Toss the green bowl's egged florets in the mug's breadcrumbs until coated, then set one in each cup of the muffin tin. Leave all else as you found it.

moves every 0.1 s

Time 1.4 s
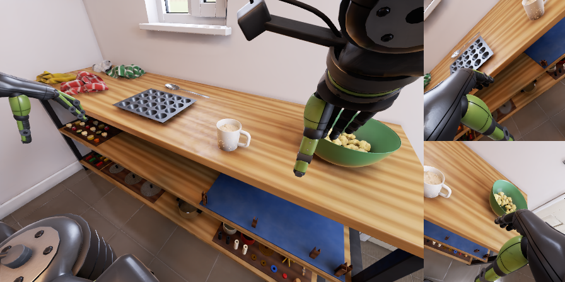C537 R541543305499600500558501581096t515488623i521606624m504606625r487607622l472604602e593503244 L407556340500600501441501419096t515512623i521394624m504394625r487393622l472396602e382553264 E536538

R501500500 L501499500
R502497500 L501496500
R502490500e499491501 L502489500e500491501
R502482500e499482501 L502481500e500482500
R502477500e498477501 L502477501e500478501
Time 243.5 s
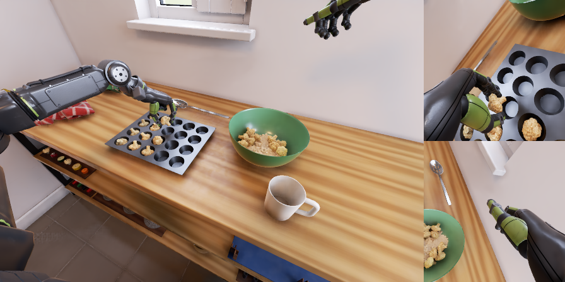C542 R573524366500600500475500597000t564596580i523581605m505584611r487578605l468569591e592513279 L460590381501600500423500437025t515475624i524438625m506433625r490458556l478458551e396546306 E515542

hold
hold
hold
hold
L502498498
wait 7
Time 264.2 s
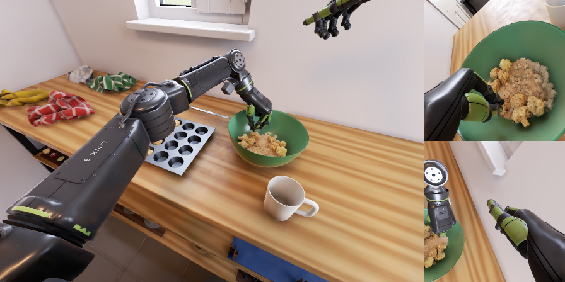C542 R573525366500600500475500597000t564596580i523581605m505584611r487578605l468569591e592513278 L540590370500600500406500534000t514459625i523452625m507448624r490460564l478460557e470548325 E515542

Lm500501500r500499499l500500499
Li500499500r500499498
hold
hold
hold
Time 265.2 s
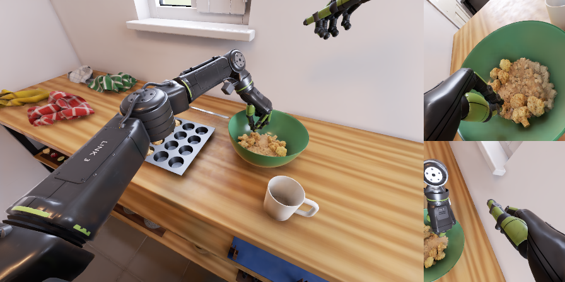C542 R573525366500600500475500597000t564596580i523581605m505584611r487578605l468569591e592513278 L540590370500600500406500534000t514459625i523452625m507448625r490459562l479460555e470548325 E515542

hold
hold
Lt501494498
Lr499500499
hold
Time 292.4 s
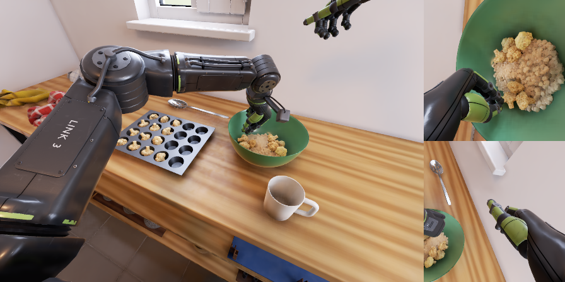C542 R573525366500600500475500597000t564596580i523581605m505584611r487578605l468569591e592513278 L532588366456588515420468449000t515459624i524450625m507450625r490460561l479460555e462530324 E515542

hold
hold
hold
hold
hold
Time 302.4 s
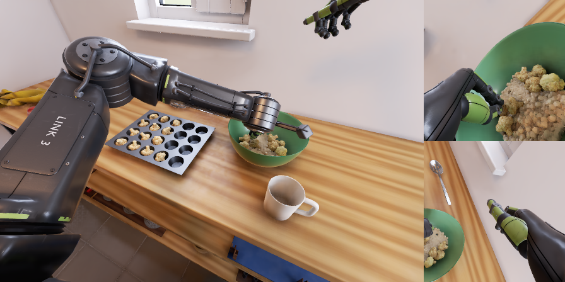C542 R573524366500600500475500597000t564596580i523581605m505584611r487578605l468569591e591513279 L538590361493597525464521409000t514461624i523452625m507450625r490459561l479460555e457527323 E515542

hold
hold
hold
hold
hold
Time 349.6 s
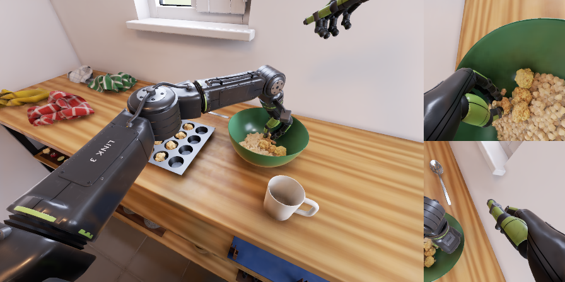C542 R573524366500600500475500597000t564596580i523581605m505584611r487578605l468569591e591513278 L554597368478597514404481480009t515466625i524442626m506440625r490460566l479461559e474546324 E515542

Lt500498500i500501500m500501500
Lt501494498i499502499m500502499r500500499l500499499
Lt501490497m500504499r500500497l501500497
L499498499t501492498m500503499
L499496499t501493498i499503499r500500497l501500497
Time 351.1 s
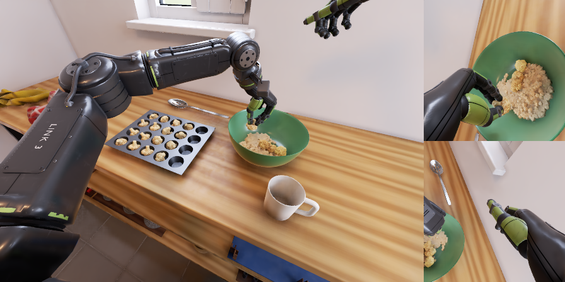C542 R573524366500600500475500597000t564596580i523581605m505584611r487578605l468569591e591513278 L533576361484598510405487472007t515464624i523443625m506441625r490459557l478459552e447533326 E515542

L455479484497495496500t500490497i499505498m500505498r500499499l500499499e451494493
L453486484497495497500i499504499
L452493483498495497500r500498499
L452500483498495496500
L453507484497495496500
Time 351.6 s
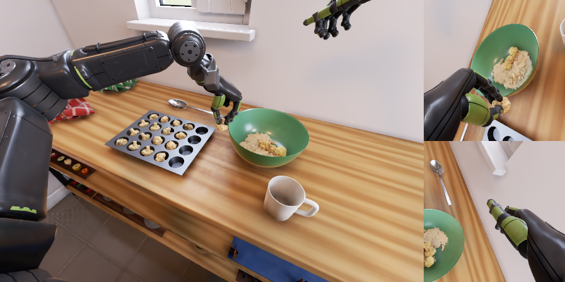C542 R573525366500600500475500597000t564596580i523581605m505584611r487578605l468569591e592513278 L508570353491599506407493463006t515463624i524444625m507440625r490457556l478458551e419534319 E515542

L453515484497495497500
L454519483498495497500e454515473
L455522483498495496500t500492497i499503499
L457523484498495496500t500494498i500502499m499504499
L463524487498496497500
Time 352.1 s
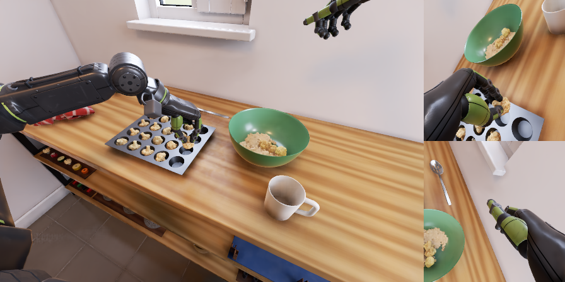C542 R573524366500600500475500597000t564596580i523581605m505584611r487578605l468569591e592513279 L483581345498600501411499454006t515464624i524444625m507441625r490457556l478458551e394544303 E515542

L472522490498497498500
L484517493499498499500
L493511496
L498505498
hold
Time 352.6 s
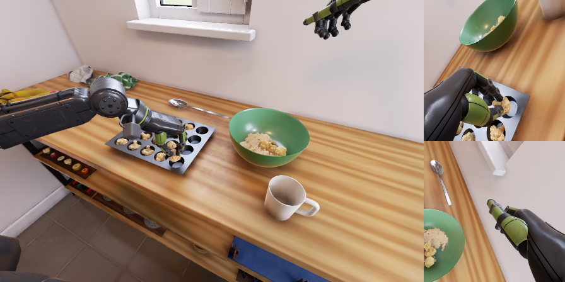C542 R573524366500600500475500597000t564596580i523581605m505584611r487578605l468569591e592513279 L474590342500600500413500451006t515464624i524444625m506441625r490457556l478458551e386549295 E515542

Lt499492498m500505498
hold
Li499503500
Lt500492497i499503499
L502499499
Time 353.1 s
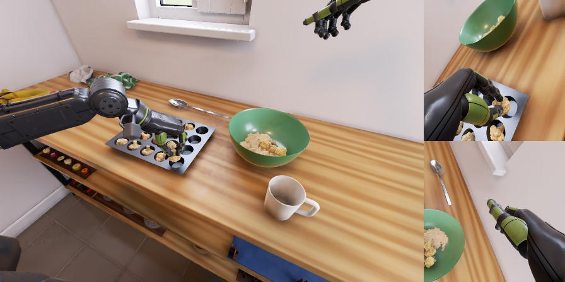C542 R573524366500600500475500597000t564596580i523581605m505584611r487578605l468569591e592513279 L474590342500600500413500451006t515463624i524444625m506441625r490457556l478458551e386549295 E515542

L503499499t500491497m500506498
hold
L501498499m500506497
Li499503499
hold
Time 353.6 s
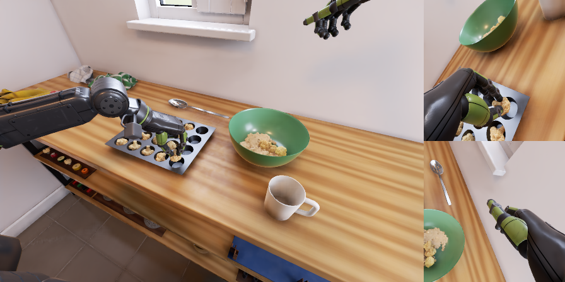C542 R573524366500600500475500597000t564596580i523581605m505584611r487578605l468569591e592513279 L475590342500600500413500451006t515463624i524445625m506441625r490457556l478458551e387548296 E515542

L500503499t500490496
L499510499500499500500t500490497
L499515498
L500514498
L500510499t500495499i500502500m500503499
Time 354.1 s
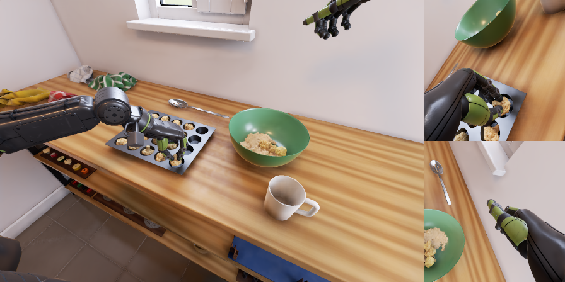C542 R573524366500600500475500597000t564596580i523581605m505584611r487578605l468569591e592513279 L474595342500600500413500451006t515463624i523444625m506441625r490457556l478458551e386550295 E515542

L500505499t500499500i500501500m500501500
Lt500502500i500498500m500498500
Lt500504500i500496500m500496500
L500497499t500507500i500491500m500493500r500501502l500501501
L501495499t500507500i500491500m500493500r500502504l500501504
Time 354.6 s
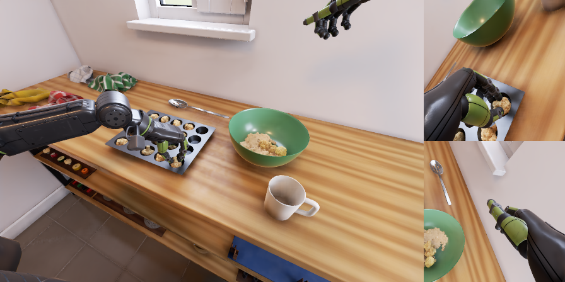C542 R573524366500600500475500597000t564596580i523581605m505584611r487578605l468569591e592513279 L474597342500600500413500450014t515467624i524440625m506437625r490457556l478459551e386551295 E515542

L502492500i500494500m500497500r500504505l500501503
L503489500t500502500r500502506l501501505
L508485501500499499500t500509500i500491500m500492500r500500504
L517478503499499498500t500512500i500488500m500489500r500499503l500500503e511490513
L527474506498498498500r500500502l500500502e518487521
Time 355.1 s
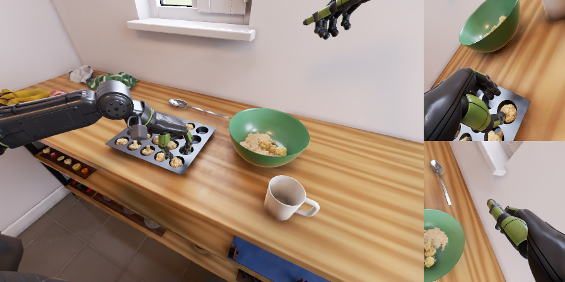C542 R573524366500600500475500597000t564596580i523581605m505584611r487578605l468569591e592513279 L478590343502600499414501450035t515478624i524428625m506427625r490459563l478460557e389548298 E515542

L537472509498497497500r500500502l500500502e526485527
L543473510498497496500r500500502
L545473511498496497500
L546475511498496497500
L546480511498497496500l501501501
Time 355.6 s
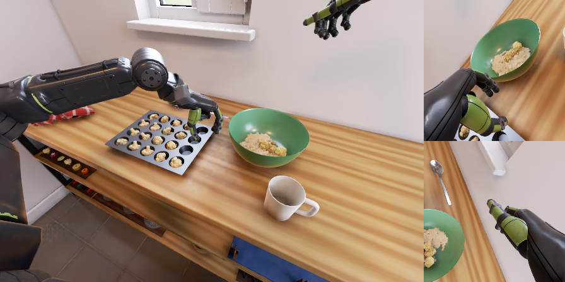C542 R573525366500600500475500597000t564596580i523581605m505584611r487578605l468569591e592513279 L501576348508600494417503444046t515484624i524423625m506422625r490459566l478460559e406540313 E515542

L546488511498497496500e537490520
L547496512498496496500e538493518
L546505511498496496500e538501517
L545514511498496496500e537506515
L543521511498496496500e537508513
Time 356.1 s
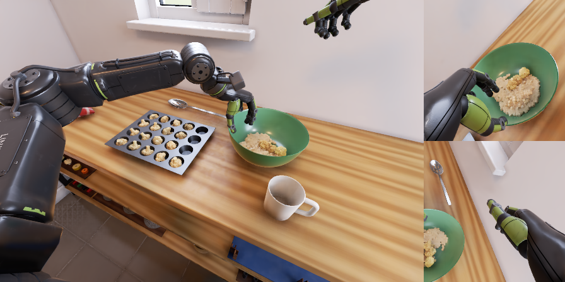C542 R573524366500600500475500597000t564596580i523581605m505584611r487578605l468569591e592513279 L527576355515598490421506439047t515484624i524423625m506422625r490459566l479461560e427538323 E515542

L542525510498497496500
L539526508498497496500
L534527506498497497500
L524523504499498497500
L514516502
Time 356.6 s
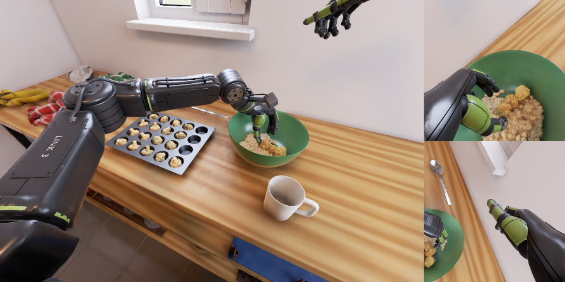C542 R573524366500600500475500597000t564596580i523581605m505584611r487578605l468569591e591513278 L546588359521597486425507435047t515484624i524423625m506422625r490459566l479461560e445546328 E515542

L505509500501499499500
L501503499
hold
hold
hold
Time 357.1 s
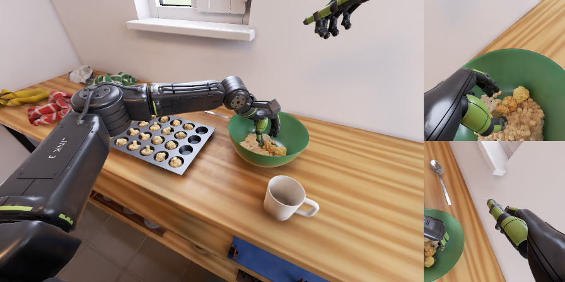C542 R573524366500600500475500597000t564596580i523581605m505584611r487578605l468569591e592513278 L549592360523597487426508434047t515484624i524423625m506422625r490459566l479461560e446547328 E515542

hold
hold
L498499499
hold
hold
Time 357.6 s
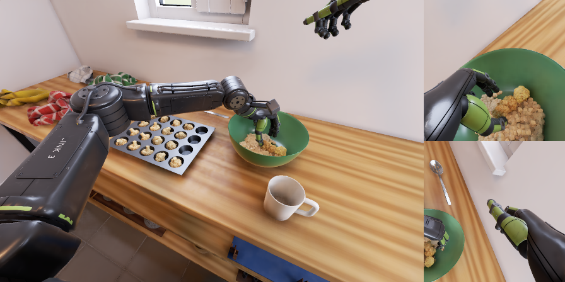C542 R573524366500600500475500597000t564596580i523581605m505584611r487578605l468569591e592513278 L549592360523597487426509434047t515484624i524423625m506422625r490459566l479461560e446547328 E515542

hold
hold
hold
L506508496
L512517493
L510520494499501500500e512507501
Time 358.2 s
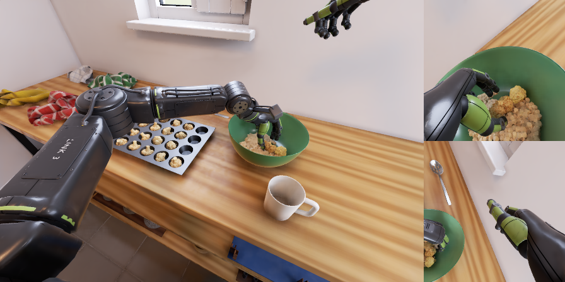C542 R573524366500600500475500597000t564596580i523581605m505584611r487578605l468569591e592513279 L551596358523597487425508434047t515484624i524423625m506422625r490459566l479461560e448549328 E515542

L506518496t500495500i500504500m500505500e506506500
L503512497e503507500
L500506498t500495500i500504500m500505500
L500503498t500496500i500504500m500505500
Lt500496500i500504500m500505500
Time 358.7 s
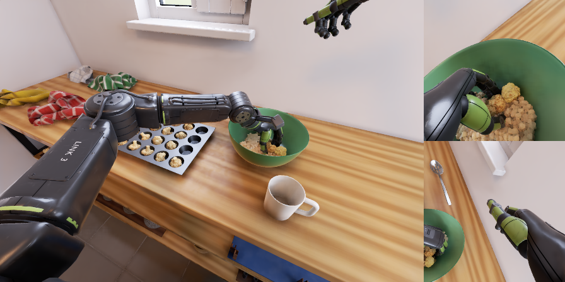C542 R573524366500600500475500597000t564596580i523581605m505584611r487578605l468569591e592513279 L553602357523596486425508434038t515480624i524427625m506428625r490459566l479461560e450551328 E515542

Lt500496500i500504500m500505500
Lt500495500i500504500m500505500
Lt501500500i500504500m500499500
Li500504501m500499500
Li500504500
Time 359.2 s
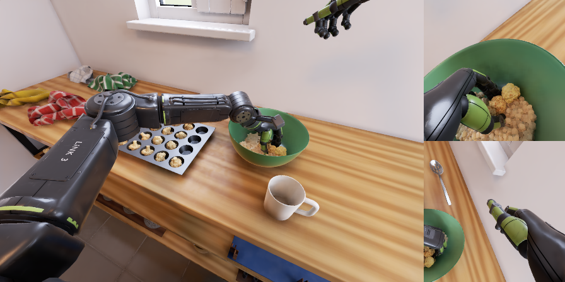C542 R573524366500600500475500597000t564596580i523581605m505584611r487578605l468569591e591513279 L553602357522596486425508434033t515480625i524433625m506431626r490459566l479461560e450551328 E515542

L499503499t500497500i499500500m500502500
Lt500492499i499502499m500504499r500500499l500500499
Lt501487498i499504499m500506498r500500497l500500497
Lt501486498i500505499m500506498l501500497
L500502499m500506498r500500497
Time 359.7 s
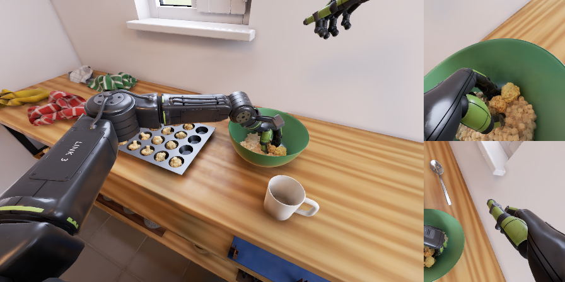C542 R573524366500600500475500597000t564596580i523581605m505584611r487578605l468569591e592513279 L553602357522596486425508434030t515478624i523434625m506432625r490460564l479461557e450551328 E515542

L500500499i500505498r500500497l501499497
L500496499t500487497i499506498m500507498
L499487499501500500500r500500497
L499479499t500491498i499504499m500505499r500500497l500500498
L499475499l500500498
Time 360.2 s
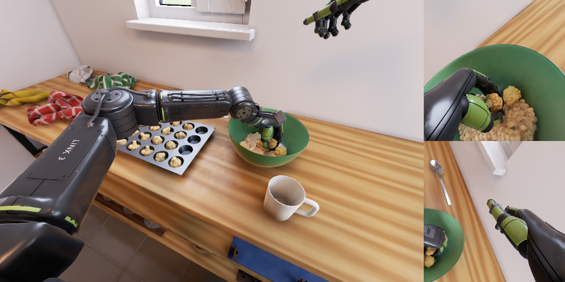C542 R573524366500600500475500597000t564596580i523581605m505584611r487578605l468569591e591513278 L553598357522597486425508434021t515472624i523437624m506435624r490460560l479460554e450549328 E515542

L499476500t500501501i500499501r500499498l500499498
L499486500i500499501
L500494499t499501501i501501501m500503501r500500508l500501507
Lt500498501i501503501
Lt500497501m500503501
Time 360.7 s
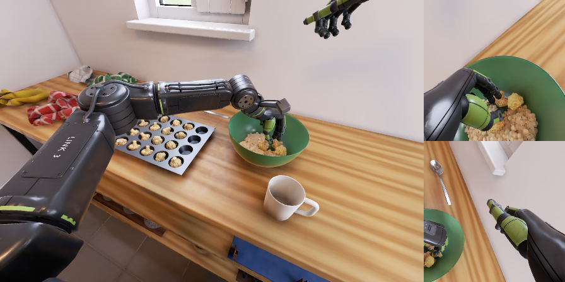C542 R573524366500600500475500597000t564596580i523581605m505584611r487578605l468569591e591513278 L553591357522597486425508434015t515469624i524439625m506439625r490460564l479461558e450546328 E515542

L499499499t500497500i500505500m500504500
Lt500496500i500506500m500505500
Lt500495500i500506500m500505500
Li500506500m500505500
Lt500496500i500505499m500505500
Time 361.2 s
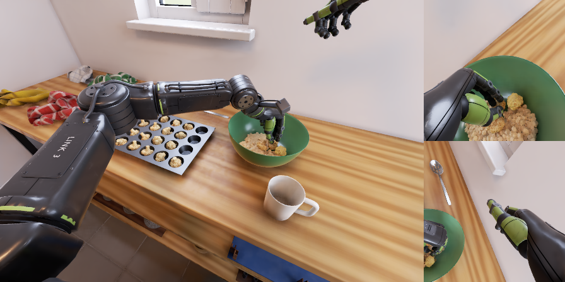C542 R573524366500600500475500597000t564596580i523581605m505584611r487578605l468569591e591513278 L553591357522597486425508434003t515463624i524446626m506446625r490460566l479461560e450546328 E515542

Lt500495500
hold
Li500499500
Lt500496499i499503500m500503499r500500499l500500499
Lt500491497i498505499m500505498r500500497l500500498
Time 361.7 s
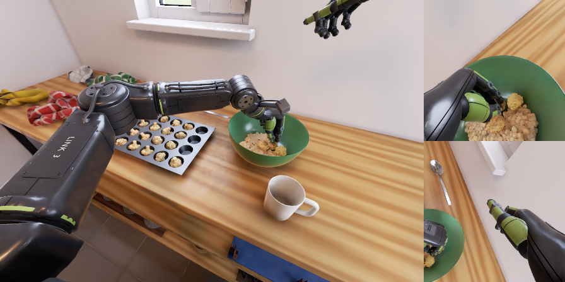C542 R573524366500600500475500597000t564596580i523581605m505584611r487578605l468569591e591513278 L553591357522597486425508434000t515459625i524448625m506449625r490460566l479461559e450546328 E515542

Lt501489496i498507498m499506497l501500497
Lt500494498i499503499m500502499r500500497l501499497
Lt500497499i500501499m500501499r500500497
Lr500500497l500499498
Lr500499498
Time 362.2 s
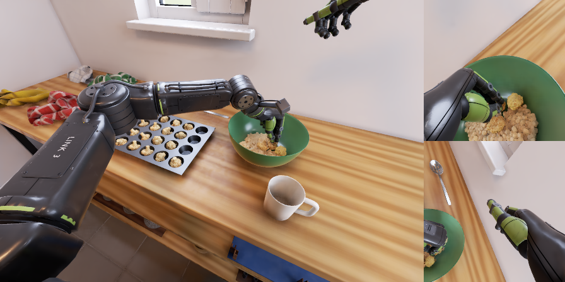C542 R573524366500600500475500597000t564596580i523581605m505584611r487578605l468569591e591513278 L553591357522597486425508434000t515458624i524450625m506450625r490460562l479460556e450546328 E515542

hold
Lt500496499
hold
hold
hold
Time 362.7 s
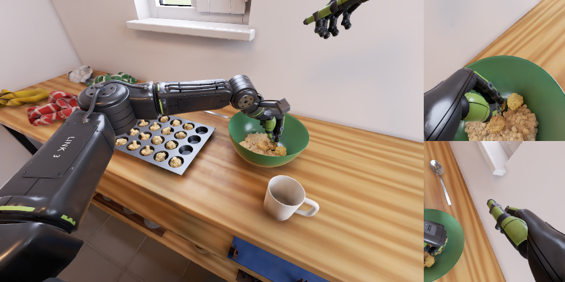C542 R573524366500600500475500597000t564596580i523581605m505584611r487578605l468569591e591513278 L553591357522597486425508434000t515458624i524449625m506450625r490459561l479460555e450546328 E515542

hold
hold
hold
hold
hold
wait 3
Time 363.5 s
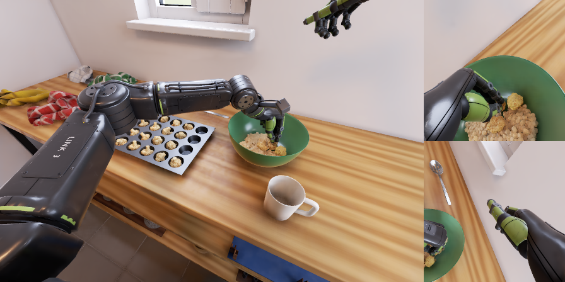C542 R573524366500600500475500597000t564596580i523581605m505584611r487578605l468569591e591513278 L553591357522597486425508434000t515458624i524449625m507450625r490459561l479460555e450546328 E515542

hold
L498498501500501502500t500498499i499500500m500500499
L497497502499503504500t500505500i501494501m500493501r500500502l500500502
L496495504498507506500t500512500i501488501m500488500l500502503
L494494505498510509500t500514500i500486500m500488500
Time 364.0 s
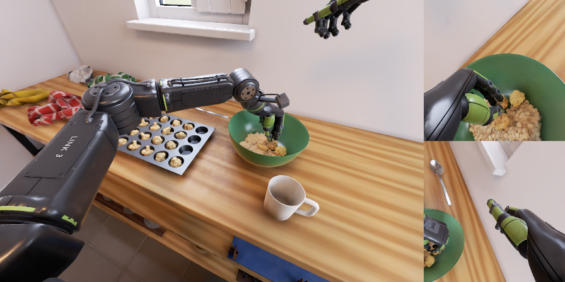C542 R573524366500600500475500597000t564596580i523581605m505584611r487578605l468569591e591513279 L552590359516597484421502439003t515462624i524445626m507444625r490459562l479460556e452546328 E515542

L493493506498511511500m500490500r499500502l500501503
L492493506497511511500t500505500
L492493506497511511500r500500502
L493493505498510510500r500500502
L495494503499508507500
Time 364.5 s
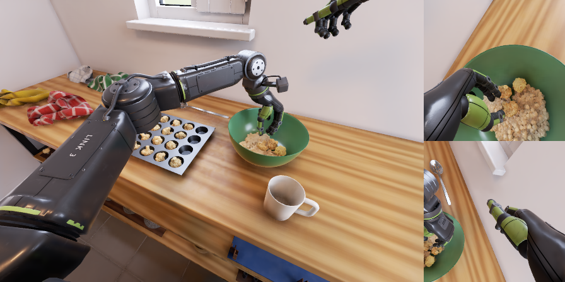C542 R573524366500600500475500597000t564596580i523581605m505584611r487578605l468569591e591513278 L547587362492597478412483457023t515472624i524434626m507434625r490459565l478461559e463544326 E515542

L496496502499505505500r500501501
Lr500501501
hold
hold
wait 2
L501499498502500500500
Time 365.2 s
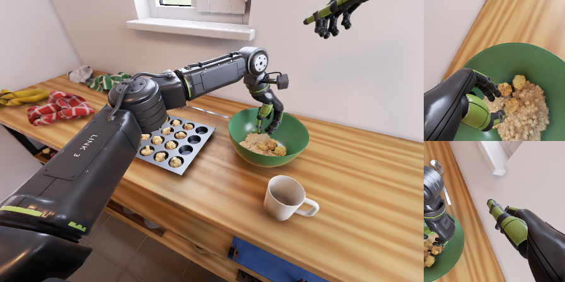C542 R573524366500600500475500597000t564596580i523581605m505584611r487578605l468569591e591513278 L546586362486596477411478461023t515472624i524434626m507434625r490460566l478461559e466543326 E515542

L504499497505500501500
L507500496508500502500e503492498
L511500494511501502500
L513500493513501503500
L515501493514500503500
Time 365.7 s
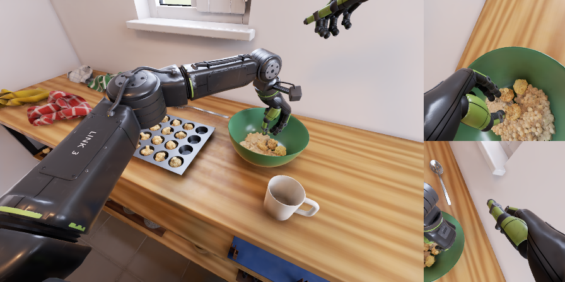C542 R573524366500600500475500597000t564596580i523581605m505584611r487578605l468569591e591513278 L551587361482598494411482458023t515472624i524434626m507434625r490460566l478461559e468539325 E515542

L514501494514500503500
L512502494512500503500
L509501495509500502500
L505500497506501501500
hold
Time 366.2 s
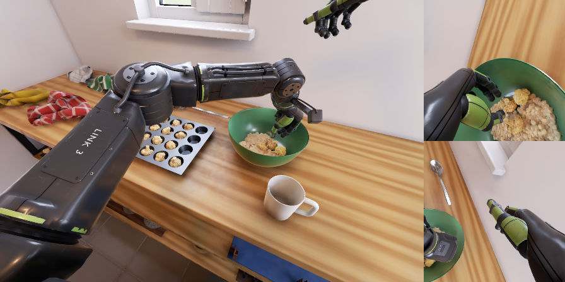C542 R573524366500600500475500597000t564596580i523581605m505584611r487578605l468569591e591513279 L557588360478597514412486455023t515472624i524434626m507434625r490460566l478461559e472536323 E515542

hold
hold
hold
hold
hold
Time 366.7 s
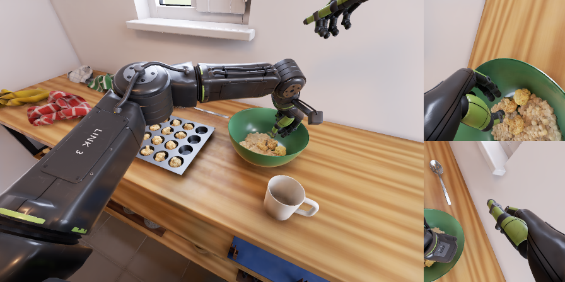C542 R573524366500600500475500597000t564596580i523581605m505584611r487578605l468569591e591513279 L557588360478597514412486455023t515472624i524434626m507434625r490460566l478461559e472536323 E515542

L502508497500499500500
L503516497
L500519498499500500500
L497517501t500495500i500506500m500505500e501508502
L496512501
